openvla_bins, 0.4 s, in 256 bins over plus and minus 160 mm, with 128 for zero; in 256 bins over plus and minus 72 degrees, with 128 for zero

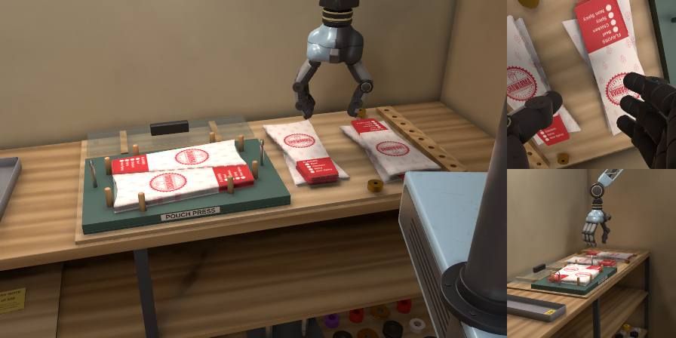R 167 -137 1158, 0 87 49, -98 -10 18, 71, tips 0 -48 176, 30 46 178, 0 46 178, -30 46 178. Camera 582, -1 -87 -49

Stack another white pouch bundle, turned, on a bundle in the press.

208 133 150 128 103 114 118 128 128 128 128 128 128 128 128 128 128 128 128
